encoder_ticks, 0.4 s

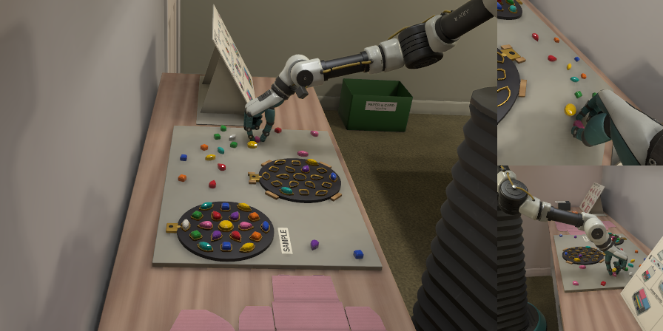R joints -1 49 69 57 -38 -10, 393 -599 827, 0 0 -100, 99 -17 0, 4, tips 15 33 125, 15 61 126, 6 43 74, -10 40 66, -21 39 59. Torso joints 451. Base. Camera 951 680 1510, -34 -81 -49, -93 35 6
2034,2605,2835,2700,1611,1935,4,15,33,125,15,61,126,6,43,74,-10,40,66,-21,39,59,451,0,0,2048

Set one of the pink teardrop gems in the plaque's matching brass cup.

1980,2631,2914,2632,1611,2075,0,16,40,123,16,53,124,6,44,69,-10,40,62,-21,39,56,451,0,0,2048
